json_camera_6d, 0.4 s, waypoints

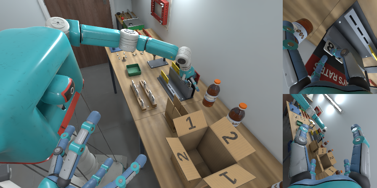R -68 89 272, 39 -62 68, 92 26 -29, 126, tips 0 -73 123, 72 0 123, 0 72 123, -72 0 123. L 289 -81 952, 36 52 78, -86 51 7, 15, tips 0 10 123, 96 0 108, 0 -18 123, -96 0 108. Base. Camera 779, -1 -69 -73
{"right": {"position": [-0.068, 0.089, 0.272], "rotation": [-0.004, -0.738, -0.675, 0.919, 0.263, -0.293], "gripper": 0.126, "thumb": [0.000, -0.073, 0.123], "index": [0.072, 0.000, 0.123], "middle": [0.000, 0.072, 0.123], "ring": [-0.072, 0.000, 0.123]}, "left": {"position": [0.289, -0.081, 0.952], "rotation": [0.360, 0.689, -0.629, -0.859, 0.508, 0.065], "gripper": 0.015, "thumb": [0.000, 0.010, 0.123], "index": [0.096, 0.000, 0.108], "middle": [0.000, -0.018, 0.123], "ring": [-0.096, 0.000, 0.108]}, "base": [0.000, 0.000, 0.000]}

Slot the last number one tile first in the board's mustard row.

{"right": {"position": [-0.069, 0.089, 0.272], "rotation": [-0.005, -0.738, -0.675, 0.919, 0.263, -0.293], "gripper": 0.126, "thumb": [0.000, -0.073, 0.123], "index": [0.072, 0.000, 0.123], "middle": [0.000, 0.072, 0.123], "ring": [-0.072, 0.000, 0.123]}, "left": {"position": [0.134, -0.065, 0.954], "rotation": [0.346, 0.645, -0.681, -0.857, 0.512, 0.049], "gripper": 0.015, "thumb": [0.000, 0.011, 0.123], "index": [0.098, 0.000, 0.105], "middle": [0.000, -0.019, 0.123], "ring": [-0.098, 0.000, 0.105]}, "base": [0.000, 0.000, 0.000]}
